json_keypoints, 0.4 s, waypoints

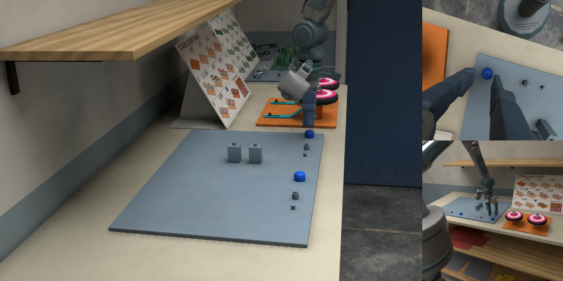R 387 -361 59, 1 0 -100, 38 92 0, 35. Base. Camera 818 1022 536, -10 -93 -34, -99 13 -5
{"arm": {"points": [385.9, -361.3, 179.0, 376.1, -386.6, 58.9, 397.1, -335.5, 59.1]}, "base": [0.0, 0.0, 0.000]}

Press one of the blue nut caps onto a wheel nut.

{"arm": {"points": [386.4, -359.0, 172.2, 377.6, -384.2, 52.0, 396.6, -332.4, 52.4]}, "base": [0.1, 0.2, 0.000]}
